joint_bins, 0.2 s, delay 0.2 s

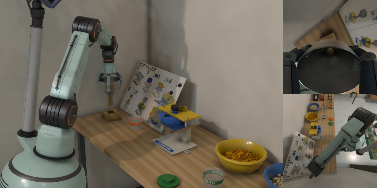R joints -46 26 84 -9 63 110, 376 384 935, 0 0 -100, 49 -87 0, 88, tips 0 -56 146, 43 25 145, -43 25 145. Torso joints 181. Base. Camera -446 -1299 1584, 49 80 -34, 85 -52 -1

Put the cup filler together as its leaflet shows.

129 125 125 129 135 124 130 128 128 128 128 128 128 128 128 128 128 128 128 128
